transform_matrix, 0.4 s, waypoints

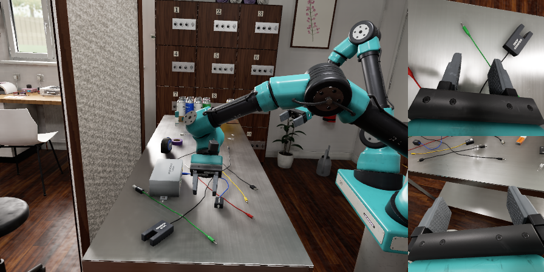R 382 -357 162, 80 46 -38, 50 -87 1, 94. L 716 310 91, -5 76 -65, 100 7 0, 46. Camera 639 1025 479, 11 -95 -30, -99 -13 4
right matrix: 0.329 0.499 0.802 0.382 0.196 -0.867 0.459 -0.357 0.924 0.006 -0.383 0.162; gripper: 0.094
left matrix: -0.048 0.997 -0.054 0.716 0.646 0.072 0.760 0.310 0.761 0.002 -0.648 0.091; gripper: 0.046

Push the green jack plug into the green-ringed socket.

left matrix: -0.341 0.842 -0.417 0.696 0.529 0.539 0.656 0.376 0.777 0.003 -0.629 0.087
